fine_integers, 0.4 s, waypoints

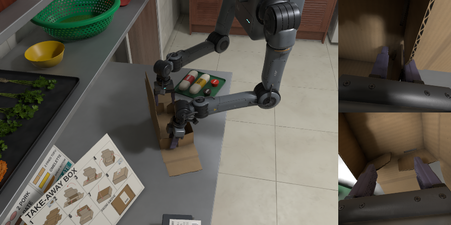R 455 -24 87, 0 0 -100, 100 -2 0, 74. L 460 217 27, 28 1 -96, -6 100 0, 26. Base. Camera 577 1242 1155, -8 -74 -67, -99 15 -5
45479,-2376,8659,22373,22033,58,7377,45968,21703,2727,-819,28615,76,2644,0,0,0

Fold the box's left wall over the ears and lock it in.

45156,-2587,7906,22370,22042,-1,7400,45281,23668,9308,-798,28692,108,2644,0,6,0
